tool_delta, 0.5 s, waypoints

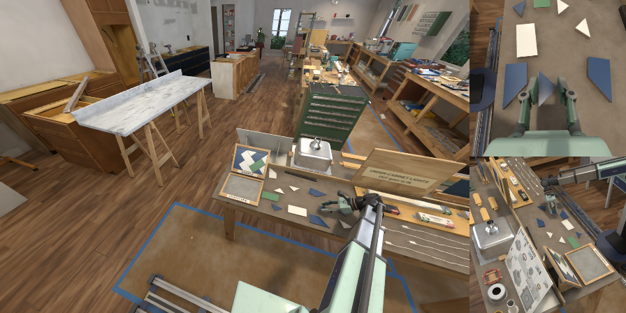R 530 834 495, -67 68 29, 37 -3 93, 35. Base. Camera 1685, 0 66 75, 100 0 0

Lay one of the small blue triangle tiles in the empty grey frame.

R649473620498496499490 B500500500
